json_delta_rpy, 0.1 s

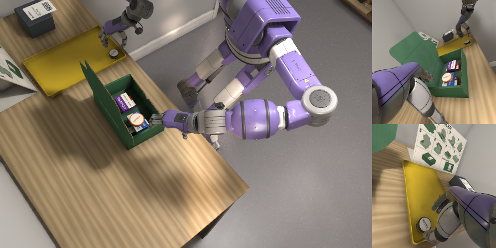R 446 -182 73, 1 0 -100, 89 -45 0, 50, tips 15 14 124, 21 79 125, 4 80 125, -12 80 121. L 430 291 153, 11 -13 -99, -65 74 -17, 96, tips 15 13 123, 21 -102 125, 4 -107 125, -13 -107 122. Base. Camera 758 765 1201, -32 -39 -87, -88 45 13

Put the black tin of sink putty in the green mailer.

{"right": {"position": {"x": 1.1, "y": -1.9, "z": -16.2}, "rotation": {"roll": 0.1, "pitch": -0.1, "yaw": -0.6}, "grip": 0.54, "index": {"index_x": -0.6, "index_y": 1.8, "index_z": -0.5}, "ring": {"ring_x": 0.0, "ring_y": 2.2, "ring_z": 0.0}}}
